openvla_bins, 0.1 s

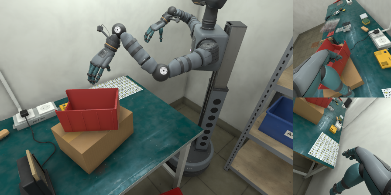R 55 -407 1214, -18 76 62, -86 19 -48, 96, tips 15 -12 123, 21 105 124, 4 106 125, -13 107 122, -28 104 102. L -226 -111 816, -16 68 72, 61 -50 61, 96, tips 15 12 123, 21 -102 125, 4 -106 125, -12 -106 122, -28 -102 104. Camera 714, 1 -80 -60

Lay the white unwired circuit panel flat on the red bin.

128 128 128 128 128 128 255 128 128 128 128 128 128 128 128 128 128 128 128 128 128 128 129 124 145 123 137 140 255 128 128 128 128 128 128 128 128 128 128 128 128 128 128 128
